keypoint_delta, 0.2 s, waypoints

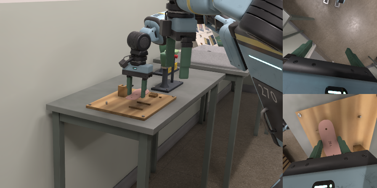R 0 425 1387, -1 100 1, -90 -1 44, 49. L 94 196 871, 0 100 0, 20 0 -98, 110. Base. Camera 478, 1 29 96, 100 -5 0

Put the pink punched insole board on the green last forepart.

R507480518493499504510500496 L500500500 B500500500
